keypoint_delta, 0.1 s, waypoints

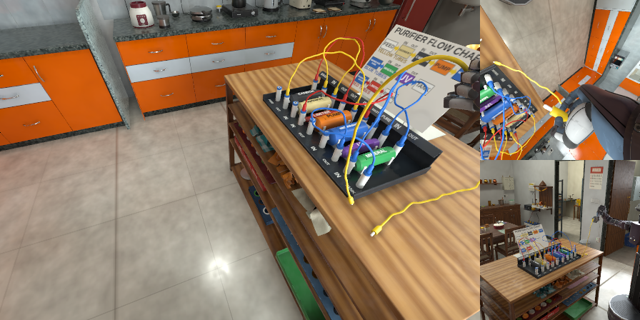R 335 159 301, 25 41 88, -89 46 4, 1, tips 14 31 89, 15 52 90, 5 37 53, -9 35 47, -18 35 43. Base. Head 10 46. Camera 610, 0 72 70, 100 0 0

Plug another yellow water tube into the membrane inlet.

R499479493491489506500487505t503517489i503483490m500500500r501499501l500500500 B500500500 E497500
